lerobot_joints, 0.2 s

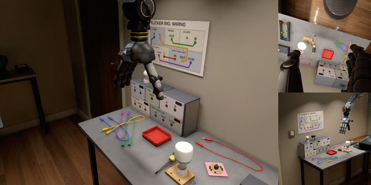R joints 47 27 26 114 -17 43 -101, 584 -255 358, 0 0 -100, 0 100 0, 152, tips 0 -92 176, 30 90 178, 0 90 178, -30 90 178. Torso joints 678. Base. Camera 67 -688 620, 71 59 -38, 64 -77 -1
{"j1.pos": 47.2, "j2.pos": 27.0, "j3.pos": 26.1, "j4.pos": 114.1, "j5.pos": -17.1, "j6.pos": 42.6, "j7.pos": -100.8, "grip.pos": 100, "thumb_x.pos": 0.0, "thumb_y.pos": -92.3, "thumb_z.pos": 176.1, "index_x.pos": 30.3, "index_y.pos": 90.1, "index_z.pos": 178.2, "middle_x.pos": 0.0, "middle_y.pos": 90.1, "middle_z.pos": 178.2, "ring_x.pos": -30.3, "ring_y.pos": 90.1, "ring_z.pos": 178.2, "t1.pos": 678.2, "forward.pos": 0.0, "left.pos": 0.0, "turn_left.pos": 0.0}

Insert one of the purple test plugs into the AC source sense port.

{"j1.pos": 47.0, "j2.pos": 27.3, "j3.pos": 26.0, "j4.pos": 113.8, "j5.pos": -17.3, "j6.pos": 42.7, "j7.pos": -100.6, "grip.pos": 100, "thumb_x.pos": 0.0, "thumb_y.pos": -92.3, "thumb_z.pos": 176.1, "index_x.pos": 30.3, "index_y.pos": 90.1, "index_z.pos": 178.2, "middle_x.pos": 0.0, "middle_y.pos": 90.1, "middle_z.pos": 178.2, "ring_x.pos": -30.3, "ring_y.pos": 90.1, "ring_z.pos": 178.2, "t1.pos": 678.3, "forward.pos": 24.8, "left.pos": 0.0, "turn_left.pos": 0.0}
